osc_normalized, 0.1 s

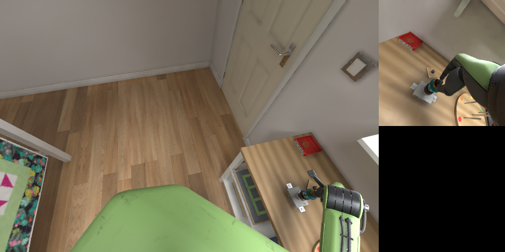R 428 -353 143, 0 1 -100, 72 -70 -1, 5, tips 14 34 123, 16 63 124, 7 45 63, -10 43 56. Base. Camera 108 34 789, 44 26 -86, 51 -86 0

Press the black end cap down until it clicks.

[0.002, 0.005, 0.033, 0.003, 0.001, -0.024, 0.95, 0.000, 0.000, 0.000, 0.000, 0.000, 0.000, 0.000, 0.000, 0.000, 0.000, 0.000, 0.000, 0.000, 0.000, 0.000]
